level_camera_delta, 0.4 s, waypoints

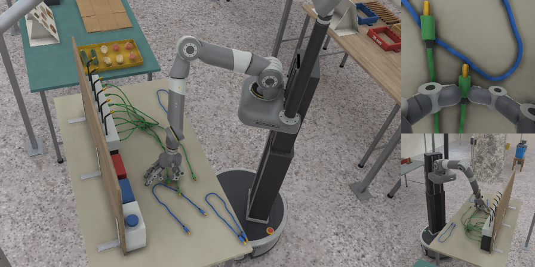R -20 1637 1191, -8 96 -25, -98 -12 -15, 6, tips 0 -20 157, 30 102 173, 0 9 161, -30 101 173. Base. Camera 2454, 7 73 68, 100 -9 0

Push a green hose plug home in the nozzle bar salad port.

R488466518491510501494t500520489i500494502m500471478r500493503 B500500501
